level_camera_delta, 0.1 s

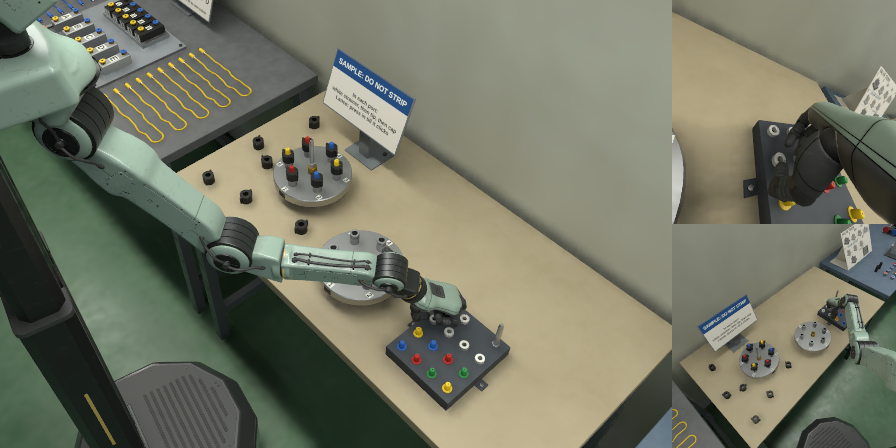R 236 1418 933, 1 100 0, 99 -2 11, 17, tips 22 31 129, 23 82 130, 8 53 89, -13 48 80. Base. Camera 2328, 0 75 66, 100 0 0

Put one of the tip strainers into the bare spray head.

R499504499500500500501t500500500i499500500m500500500r500500500
